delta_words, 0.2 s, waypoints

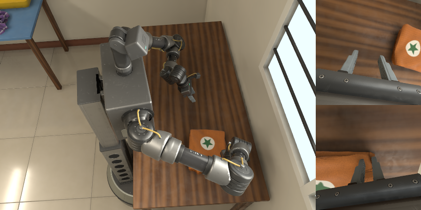R 303 1366 452, 0 100 1, 19 1 -98, 17. L 149 1240 832, 44 89 -8, -4 -7 -100, 50. Base. Camera 1427, -4 85 53, 100 4 0

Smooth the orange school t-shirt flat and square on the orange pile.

R down 1 away 1 tipaway 0 close 3 L right 0 B500500500
